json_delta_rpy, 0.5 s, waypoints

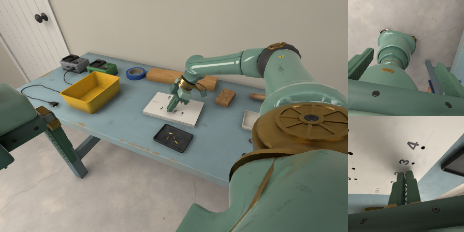R 482 -542 34, 35 35 -87, -71 70 0, 4. L 346 -45 306, 0 0 -100, 0 -100 0, 110. Camera 128 -69 525, 43 -60 -67, -82 -58 0

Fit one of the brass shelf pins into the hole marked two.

{"right": {"position": {"x": 0.3, "y": 0.5, "z": -3.2}, "grip": 0.00}, "left": {"position": {"x": 0.1, "y": 0.1, "z": 0.0}}}
